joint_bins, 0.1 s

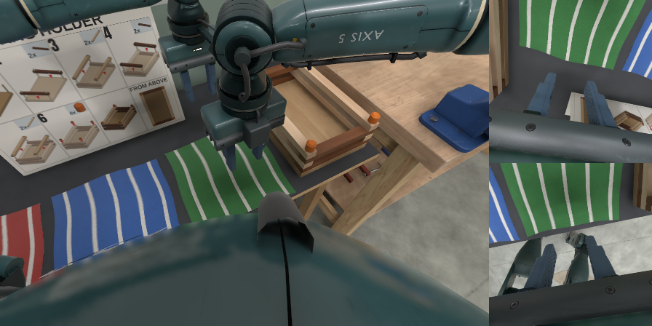R joints 100 9 -97 105 -82 82 59, 351 39 171, 0 0 -100, 58 -82 0, 41. L joints 94 33 -93 86 93 -89 -92, 519 154 171, 0 0 -100, -58 82 0, 40. Torso joints 389. Base. Head 7 54. Camera 101 9 507, 58 7 -81, 12 -99 0

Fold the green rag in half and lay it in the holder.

123 128 123 129 121 123 129 95 122 127 126 127 124 133 128 92 128 128 128 128 128 128
